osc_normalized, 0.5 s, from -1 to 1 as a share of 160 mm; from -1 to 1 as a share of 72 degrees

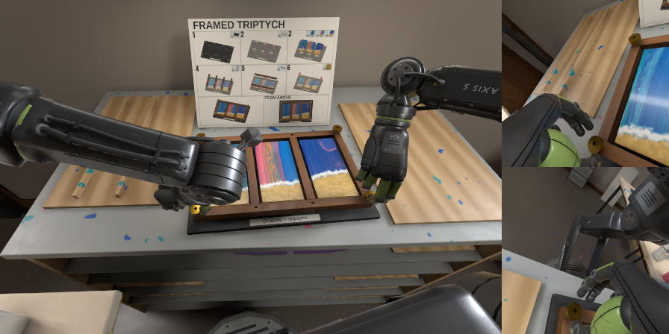R 303 -360 76, 0 -1 -100, -87 50 0, 32, tips 14 23 124, 24 70 126, 6 71 125, -10 40 66, -21 39 60. L 371 23 74, 1 0 -100, -77 -63 -1, 32, tips 15 -23 124, 24 -71 125, 6 -71 125, -10 -41 66, -21 -39 59. Base. Head -16 50. Camera 96 -23 494, 62 -17 -77, -27 -96 0

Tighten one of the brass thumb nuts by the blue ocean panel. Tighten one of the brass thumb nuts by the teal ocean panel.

[0.000, -0.003, -0.120, 0.000, 0.000, 0.000, 0.53, 0.002, 0.022, -0.001, -0.002, -0.039, -0.002, 0.000, -0.034, 0.000, 0.000, 0.006, 0.003, 0.003, -0.006, 0.005, 0.004, -0.003, -0.108, 0.000, 0.000, 0.000, 0.52, 0.000, -0.033, 0.001, 0.000, 0.034, 0.001, 0.000, 0.033, 0.000, 0.000, 0.000, 0.000, 0.000, 0.000, 0.000, 0.000, 0.000, 0.000, 0.000, 0.000]
